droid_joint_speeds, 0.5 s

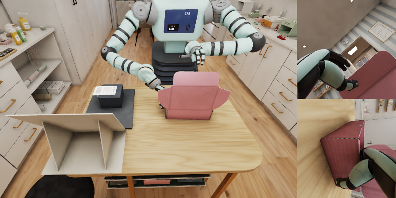R joints 35 46 -48 105 57 -40 -33, 501 -109 31, 62 3 -78, 5 100 7, 30, tips 13 18 104, 18 61 106, 4 61 105. L joints 72 36 -84 122 8 -120 139, 497 8 258, 89 -12 -44, -44 2 -90, 35, tips 12 -16 104, 18 -63 105, 3 -63 105. Torso joints 278. Base. Camera 1079 -216 565, -77 2 -64, 3 100 0

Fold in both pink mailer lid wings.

[0.44, 0.36, 0.01, -0.01, 1.49, -0.51, 0.36, 0.58, 0.000, 0.000, 0.000, 0.000, 0.000, 0.000, 0.000, 0.000, 0.000, 0.08, 1.12, -0.26, 0.27, -0.78, 1.90, 0.50, 0.57, 0.000, 0.000, 0.000, 0.000, 0.000, 0.000, 0.000, 0.000, 0.000, 0.000, 0.000, 0.000, 0.000]
